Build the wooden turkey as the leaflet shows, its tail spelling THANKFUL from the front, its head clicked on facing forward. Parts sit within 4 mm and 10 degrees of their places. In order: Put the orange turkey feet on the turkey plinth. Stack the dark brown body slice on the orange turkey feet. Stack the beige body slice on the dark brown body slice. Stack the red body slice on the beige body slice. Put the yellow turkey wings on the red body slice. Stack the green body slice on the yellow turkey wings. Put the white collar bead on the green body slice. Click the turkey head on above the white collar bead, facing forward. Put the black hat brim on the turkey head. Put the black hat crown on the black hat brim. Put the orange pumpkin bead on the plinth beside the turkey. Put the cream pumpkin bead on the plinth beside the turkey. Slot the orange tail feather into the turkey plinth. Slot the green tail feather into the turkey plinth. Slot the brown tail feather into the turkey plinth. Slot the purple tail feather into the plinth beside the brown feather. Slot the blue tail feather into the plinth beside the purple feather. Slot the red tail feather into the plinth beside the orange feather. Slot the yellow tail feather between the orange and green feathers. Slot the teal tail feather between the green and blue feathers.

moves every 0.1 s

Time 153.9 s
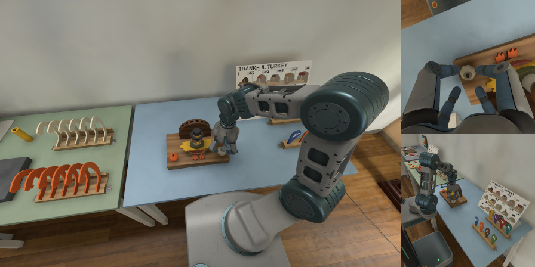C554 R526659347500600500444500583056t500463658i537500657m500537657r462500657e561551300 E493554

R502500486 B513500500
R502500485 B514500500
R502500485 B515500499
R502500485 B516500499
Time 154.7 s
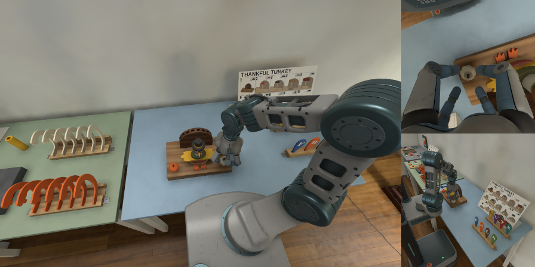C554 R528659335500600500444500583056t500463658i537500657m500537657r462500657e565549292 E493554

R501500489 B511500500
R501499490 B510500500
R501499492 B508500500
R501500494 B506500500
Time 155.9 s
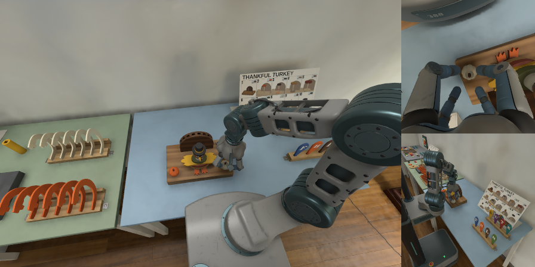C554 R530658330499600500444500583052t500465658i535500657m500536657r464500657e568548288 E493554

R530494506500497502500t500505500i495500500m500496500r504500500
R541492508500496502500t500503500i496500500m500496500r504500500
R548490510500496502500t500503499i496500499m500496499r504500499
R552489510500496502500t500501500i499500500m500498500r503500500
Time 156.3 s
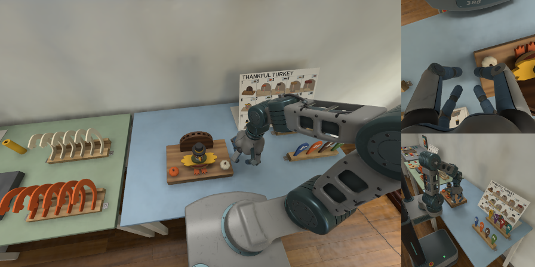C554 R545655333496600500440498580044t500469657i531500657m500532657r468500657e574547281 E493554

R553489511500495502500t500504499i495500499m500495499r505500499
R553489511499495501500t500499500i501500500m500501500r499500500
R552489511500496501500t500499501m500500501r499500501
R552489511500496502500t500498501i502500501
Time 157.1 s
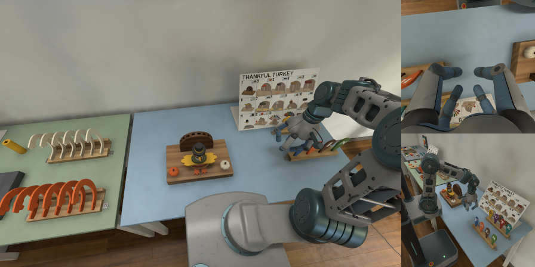C554 R593645342489599498429493570042t500469658i531500658m500530658r469500658e582548280 E493554

R553492510501496502500e521509514
R553495510501496502500
R553499509501496502500
R553503509500496502500
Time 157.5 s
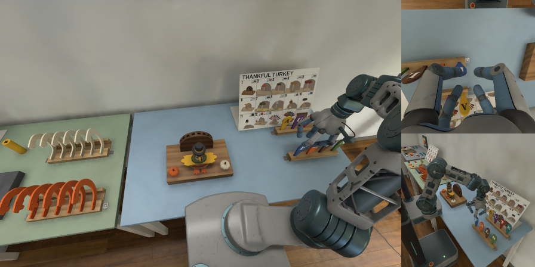C554 R616643346485599498425489566042t500469658i531500658m500530658r469500658e592552287 E493554

R550508508500496502500
R545514506500496504500
R533522504500497507500
R521528503499499510500
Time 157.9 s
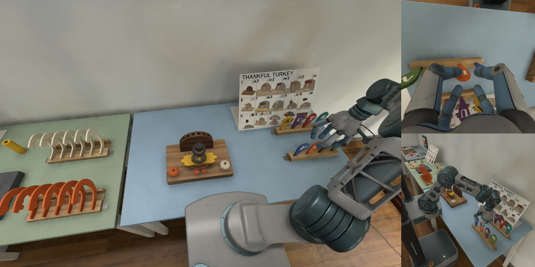C554 R633650347476597496423483562042t500469658i531500658m500530658r469500658e606561297 E493554

R511531502499500512500
R506530501499500513500
R503524501499500511500
R501515500499501507500
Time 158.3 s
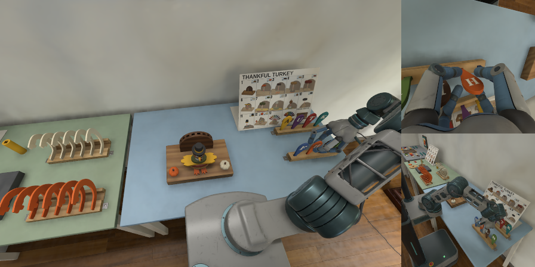C554 R635662348460591494427471562042t500469658i531500658m500530658r469500658e619572305 E493554

R500507500500501503500
hold
hold
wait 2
R499502499
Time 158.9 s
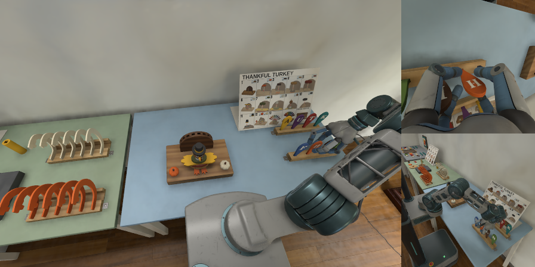C554 R635663348458591495428470562042t500469658i531500658m500530658r469500658e621574306 E493554

R498504499500499500500
R497504500
R498504500
hold
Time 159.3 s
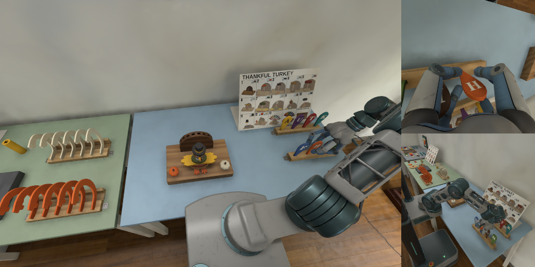C554 R634664348458591495427470562042t500469658i531500658m500530658r469500658e620574306 E493554

hold
hold
Rt500506500i494500500m500494500r506500500
hold
Rt500506500i494500500m500494500r506500500
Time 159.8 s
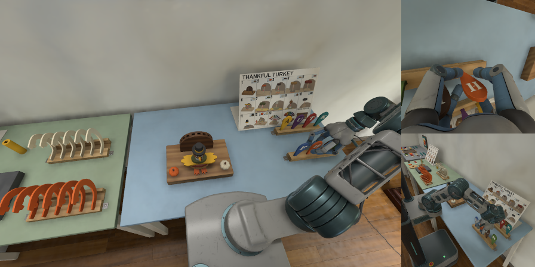C554 R634665348458591495427470562034t500473658i527500658m500526658r473500658e620574306 E493554

Rt500506500i494500500m500494500r506500500
Rt500506500i494500500m500494500r506500500
Rt500506500i494500500m500494500r506500500
Rt500506500i494500500m500494500r506500500
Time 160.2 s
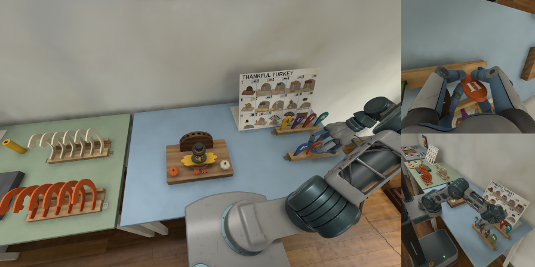C554 R634665348458591495427470562021t500480658i520500658m500520658r479500658e620574306 E493554

Rt500506500i494500500m500494500r506500500
Rt500506500i494500500m500494500r506500500
Rt500503498i495500498m500495498r505500498
Rt500506496i490500494m500489494r510500494
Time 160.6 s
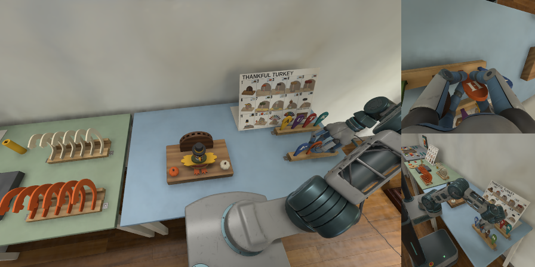C554 R634664348458591495427470562014t500484659i517500659m500517659r483500659e620574306 E493554

Rt500510493i485500490m500484490r515500490
Ri485500491r515500491
hold
Ri487500493
Rt500509496
hold
R500498500
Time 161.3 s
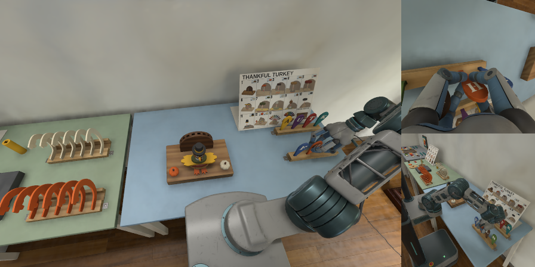C554 R634665348458591495427470562011t500485657i515500657m500515657r484500657e620574306 E493554

R500495500
R499489501
R498481502501500499500
R493472505501500497500
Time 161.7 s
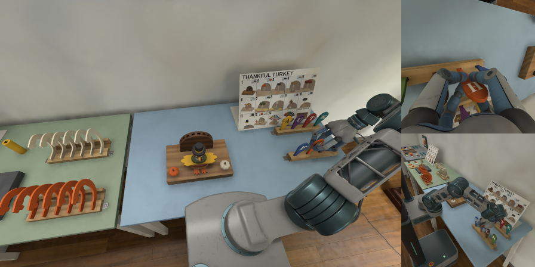C554 R634660348459591495427470562011t500485657i515500657m500515657r484500657e619572305 E493554

R484464510502500495500
R473463514502500493500
R462467513503500492500
R454473510503500492500e460474481
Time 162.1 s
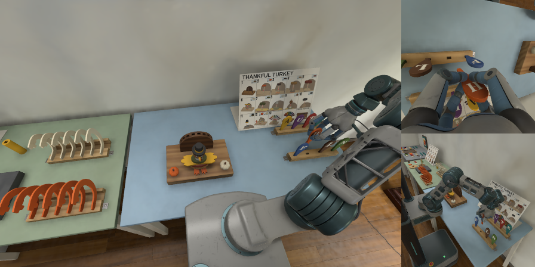C554 R623645353468595498424476561011t500485657i515500657m500515657r484500657e606560302 E493554

R448479507503500492500e460477477
R445484503503500493500
R443488500503500493500
R443490498503501493500
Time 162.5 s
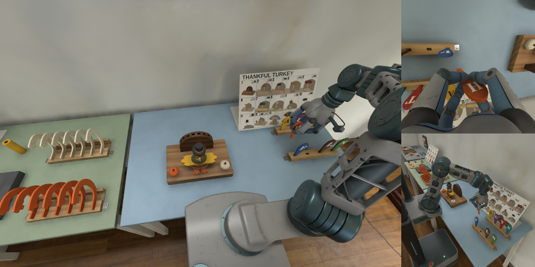C554 R601638355480598503422482560011t500485657i515500657m500515657r484500657e589551292 E493554

R443490497503501494500
R443491496502500494500
R443491496502500495500
R442491497502500495500
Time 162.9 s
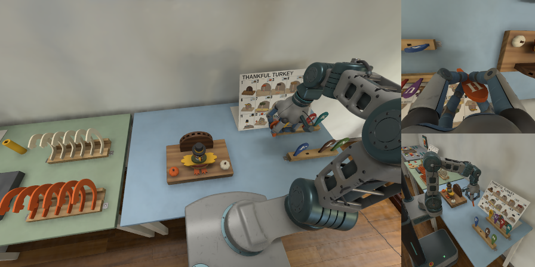C554 R577634354489599507421487560011t500485657i515500657m500515657r484500657e578547282 E493554

R443491496501500495500
R443491496501500495500
R443490496501501496500
R443490497501501496500
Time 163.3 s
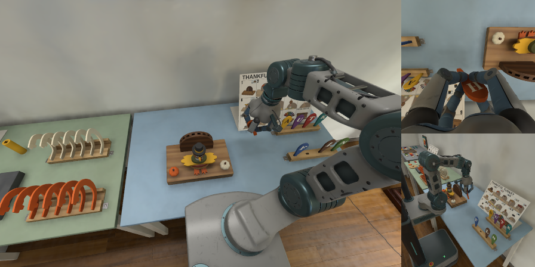C554 R552630353497600509421492561011t500485657i515500657m500515657r484500657e575547280 E493554

R443490498500500496500
R442490498500500495500
R443490497499500495500
R443491498499500495500
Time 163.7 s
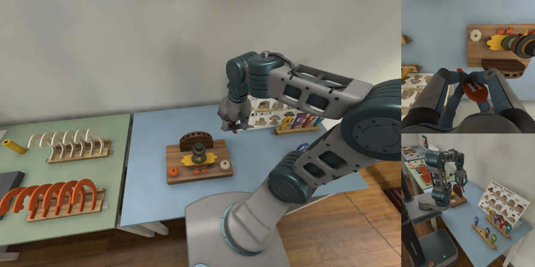C554 R528626352504599509421498562011t500485657i515500657m500515657r484500657e570547292 E493554

R443492499499500494500
R442493499499500494500
R442495498499501493500
R442498498499501493500
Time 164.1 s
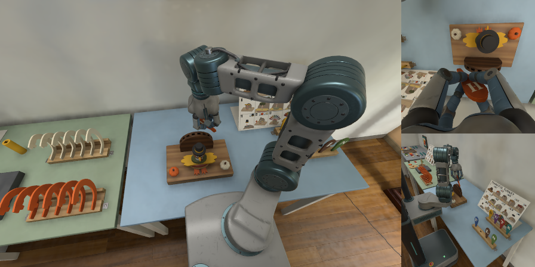C554 R504623352513599507422506562011t500485657i515500657m500515657r484500657e551547306 E493554

R442501498499500493500
R442506498499500492500
R443512498499500491500
R448518498500500491500
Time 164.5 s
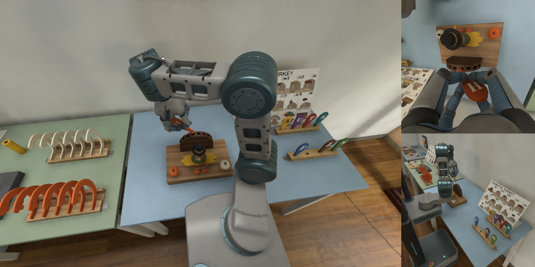C554 R479625351524597505424516562011t500485657i515500657m500515657r484500657e519551315 E493554

R457522499500500492500r513500493
R472521500500500494500
R488517502500499496500e476513504
R499512502
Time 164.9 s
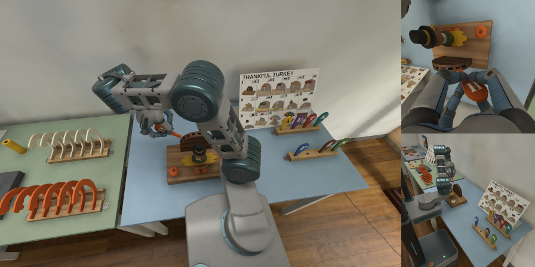C554 R467633351534594504425524562011t500485657i515500657m500515657r484500657e499557317 E493554

R503507502500500500500
R503503501
hold
hold
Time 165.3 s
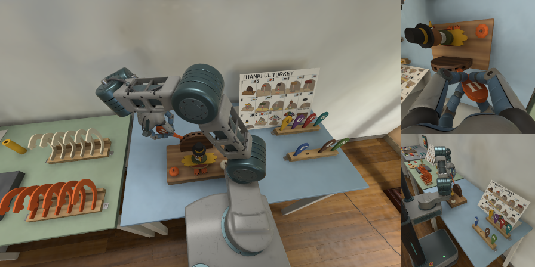C554 R467636351534594504425525562011t500485657i515500657m500515657r484500657e500558318 E493554

hold
hold
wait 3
R501500500500499500500
R502501501499499500500
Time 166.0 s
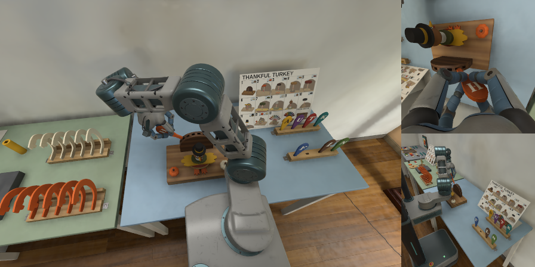C554 R467635351534594504425524562011t500485657i515500657m500515657r484500657e500558318 E493554

R504502501499498501500m500485491
R505503501499498501500
R506503501
R504504501
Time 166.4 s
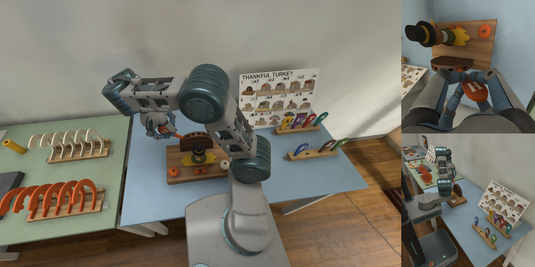C554 R469637352533594504424525560011t500485657i515500657m500515657r484500657e503559318 E493554

R503504501
R503503501
R502502500
hold
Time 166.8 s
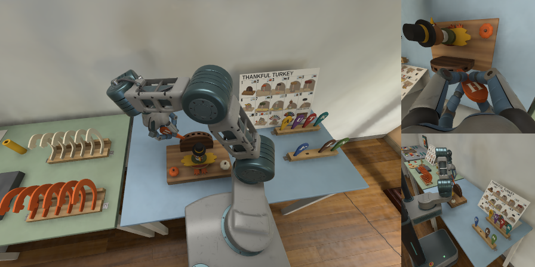C554 R470638352533594504424525560011t500485657i515500657m500515657r484500657e505559318 E493554

hold
hold
R501501500
R503503501
R506505501
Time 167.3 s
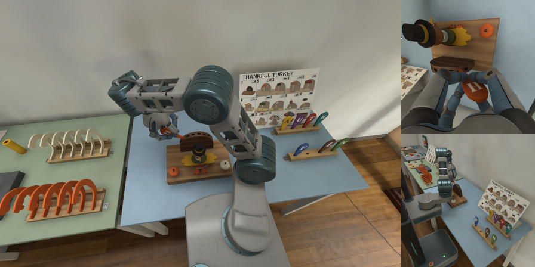C554 R471639352533594504424525560011t500485657i515500657m500515657r484500657e506560318 E493554

R508507501
R507506501
R505504501t500507497i490500495m500488494r510500495
Rt500502499i497500498m500496498r503500498
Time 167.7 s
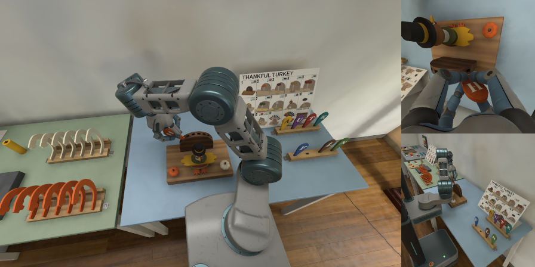C554 R473641352533594504424524560011t500485657i515500657m500515657r484500657e508561318 E493554

Rt500499500i501500500m500501500r499500500
Rt500497500i503500500m500503500r497500500
Rt500495500i505500500m500505500r495500500
Rt500486500i514500500m500514500r486500500
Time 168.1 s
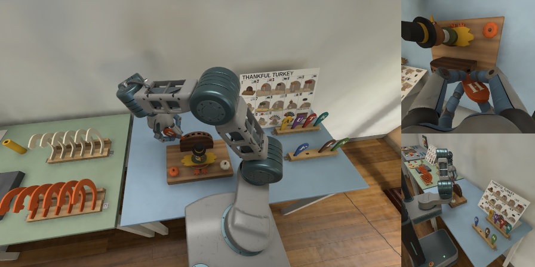C554 R474641352533594503424525560020t500481657i520500657m500520657r480500657e509561318 E493554

Rt500485500i513500500m500514500r486500500
Rt500491500i508500500m500508500r492500500
Rt500498500
R500500500
hold
Rt500501500
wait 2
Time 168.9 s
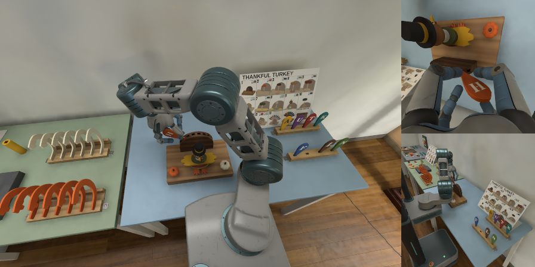C554 R474641352533594504424525560041t500470657i530500657m500530657r470500657e509561318 E493554

R496496500
R491491499
R484485498500501499500
R479480497501501499500
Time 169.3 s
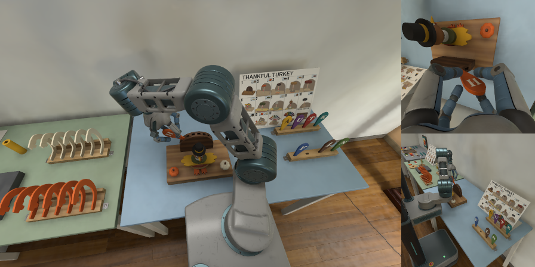C554 R471639352533594503424525560041t500471657i530500657m500530657r470500657e504559318 E493554

R477476497
R482474496501501500500
R498474497502501501500
R518475499502501502500t500499500i501500500m500501500e508484484
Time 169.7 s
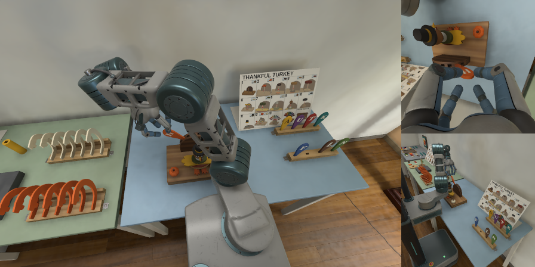C554 R463628351532595503424523561040t500471657i530500657m500530657r470500657e494554314 E493554

R539479501502501503500e536482485
R550486502502500503500e557485487
R557493502502500503500
R559498502501500503500
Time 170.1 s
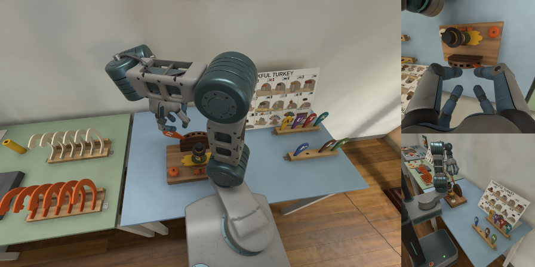C554 R483620352527596507424517562042t500470657i531500657m500531657r470500657e515547308 E493554

R558502501501500503500
R557504500501500503500
R557506500501500503500
R557507500501500503500
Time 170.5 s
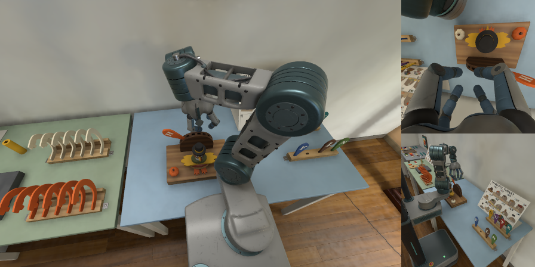C554 R507622351522597509423512562042t500470657i531500657m500531657r470500657e541548301 E493554

R557507501501500502500
R557507501501500501500e541509478
R557508500501500501500
R557508500501500501500
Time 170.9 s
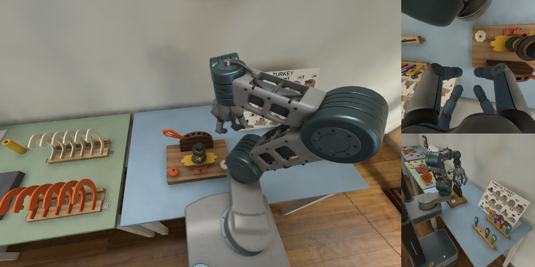C554 R532625351519598511422508562042t500470657i531500657m500531657r470500657e559553290 E493554

R557508500
R556508500500500500500
R557508500500500501500
R557508501500500501500
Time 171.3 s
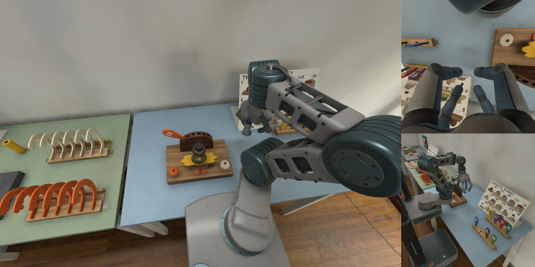C554 R556629351517598511422507562042t500470657i531500657m500531657r470500657e564554278 E493554

R557507501
R556507501499500501500
R557507500
R557508501499500501500
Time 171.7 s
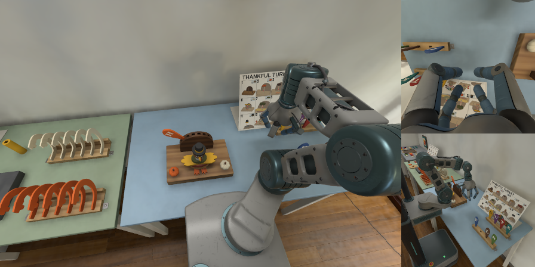C554 R581632351515598509421507562042t500470657i531500657m500531657r470500657e562551276 E493554

R557508501499500501500
R557508501499500502500
R557507501499500502500
R557507501498500502500
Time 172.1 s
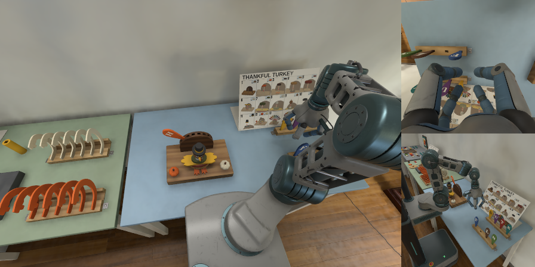C554 R605636351512599507421505561042t500470657i531500657m500531657r470500657e567547286 E493554

R557508501498500502500
R557509502499500502500
R557509502499500503500
R557509502498500503500
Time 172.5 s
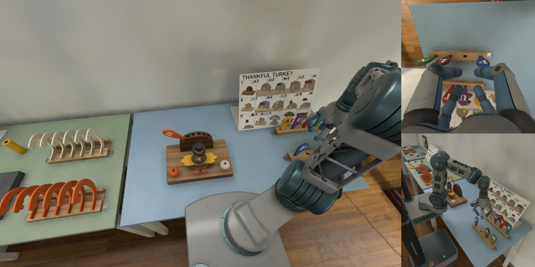C554 R629639351507600504421503561042t500470657i531500657m500531657r470500657e582548297 E493554

R557510503498500503500
R556511504499500504500
R554513505499500504500
R551515505498500504500
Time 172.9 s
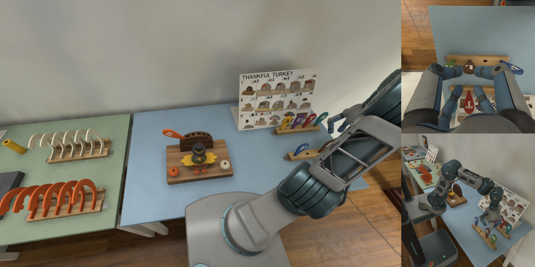C554 R653644351500600501420499561042t500470657i531500657m500531657r470500657e601557307 E493554

R540521505498500504500
R528526504499501503500
R514530503500501503500
R504531503500500502500
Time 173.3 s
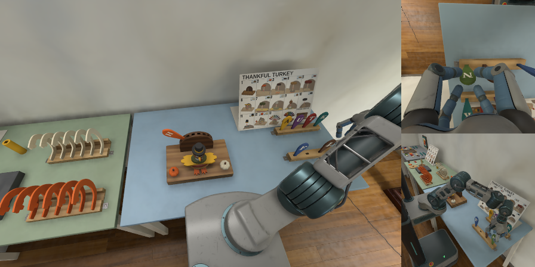C554 R666655352493600499421495561042t500470657i531500657m500531657r470500657e614569312 E493554

R500525503500500502500
R499516502
R500508500500500500500
hold
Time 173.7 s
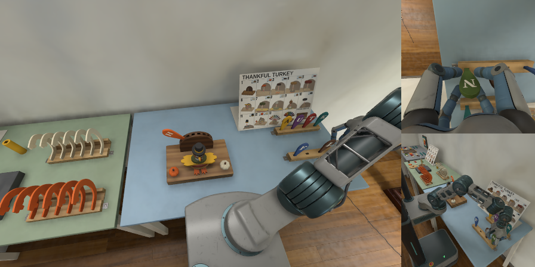C554 R666662352491600498421494561042t500470657i531500657m500531657r470500657e617573314 E493554

hold
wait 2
R499501500
R499503500
R499504499501501500500
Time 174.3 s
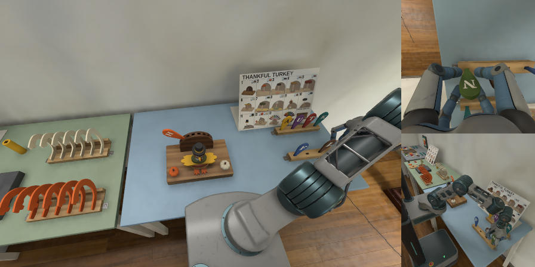C554 R666663352492600499421494561042t500470657i531500657m500531657r470500657e617573314 E493554

R499504499
hold
R500501500500500499500
Rt500504500i496500500m500496500r504500500
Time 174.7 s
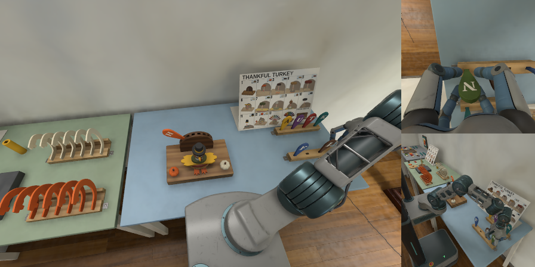C554 R666664352492600499421494562042t500470657i531500657m500531657r470500657e617572314 E493554

hold
Rt500504500m500496500
Rt500504500i496500500m500496500r504500500
Rt500504500i496500500m500496500
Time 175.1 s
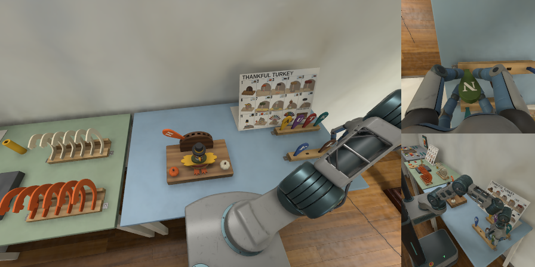C554 R666664352492600499421494562032t500475657i526500657m500526657r475500657e617572314 E493554

Rt500504500i496500500m500496500r504500500
Rt500504500i496500500m500496500r504500500
Rt500504500i496500500m500496500
Rt500504500i496500500m500496500r504500500
Rt500504500i496500500m500496500r504500500
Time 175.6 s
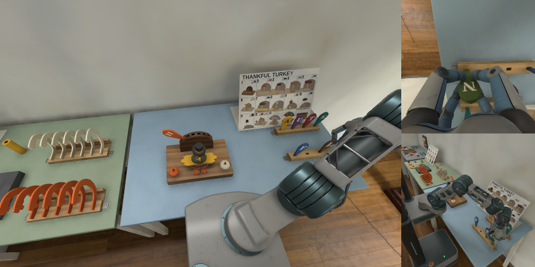C554 R666664352492600499421494562021t500481657i521500657m500521657r479500657e617572314 E493554

Rt500504500i496500500m500496500
Rt500504500i496500500m500496500r504500500
Rt500499500i496500500m500495500r499500500
Rt500502499i498500499m500498499r502500499
